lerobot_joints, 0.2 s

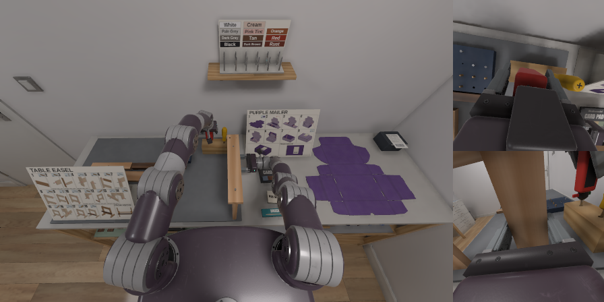R joints 10 114 8 12 -97 -97 -136, 532 -53 122, 1 100 -1, 100 -1 0, 70. L joints -11 78 1 46 -11 27 17, 719 82 181, 48 -1 -88, -3 -100 -1, 72. Torso joints 851. Base. Head -1 53. Camera 20 -2 919, 60 -1 -80, -2 -100 0
{"right_j1.pos": 10.5, "right_j2.pos": 114.4, "right_j3.pos": 8.5, "right_j4.pos": 12.2, "right_j5.pos": -97.4, "right_j6.pos": -96.6, "right_j7.pos": -135.9, "right_grip.pos": 74, "left_j1.pos": -10.9, "left_j2.pos": 77.5, "left_j3.pos": 1.1, "left_j4.pos": 46.4, "left_j5.pos": -10.6, "left_j6.pos": 27.1, "left_j7.pos": 17.2, "left_grip.pos": 76, "t1.pos": 851.4, "forward.pos": 0.0, "left.pos": 0.0, "turn_left.pos": 0.0, "pan.pos": -1.3, "tilt.pos": 53.0}

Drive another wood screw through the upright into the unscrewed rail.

{"right_j1.pos": 10.5, "right_j2.pos": 114.3, "right_j3.pos": 8.6, "right_j4.pos": 12.2, "right_j5.pos": -97.4, "right_j6.pos": -96.7, "right_j7.pos": -135.9, "right_grip.pos": 63, "left_j1.pos": -10.9, "left_j2.pos": 78.0, "left_j3.pos": 1.1, "left_j4.pos": 46.0, "left_j5.pos": -10.7, "left_j6.pos": 26.8, "left_j7.pos": 17.2, "left_grip.pos": 76, "t1.pos": 851.5, "forward.pos": 0.1, "left.pos": 0.0, "turn_left.pos": 0.0, "pan.pos": -1.2, "tilt.pos": 53.0}
